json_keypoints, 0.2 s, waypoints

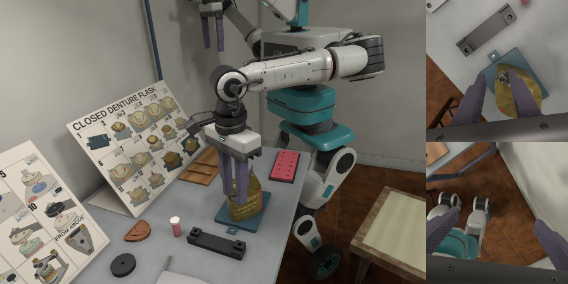R 311 -230 335, 0 0 -100, 0 -100 0, 128. L 572 412 104, 1 0 -100, 22 -98 0, 38. Base. Camera 785 852 497, -32 -83 -46, -91 41 -9
{"right": {"points": [310.9, -230.3, 455.4, 310.8, -156.3, 335.4, 310.8, -304.3, 335.4]}, "left": {"points": [571.2, 411.9, 224.0, 578.3, 383.9, 103.9, 565.5, 440.8, 104.0]}, "base": [0.0, 0.0, 0.000]}

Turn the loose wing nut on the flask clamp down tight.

{"right": {"points": [310.0, -230.2, 455.6, 310.0, -156.2, 335.6, 310.0, -304.2, 335.6]}, "left": {"points": [549.0, 410.2, 224.0, 558.4, 381.9, 104.1, 540.1, 437.5, 103.8]}, "base": [-0.1, 0.0, 0.000]}
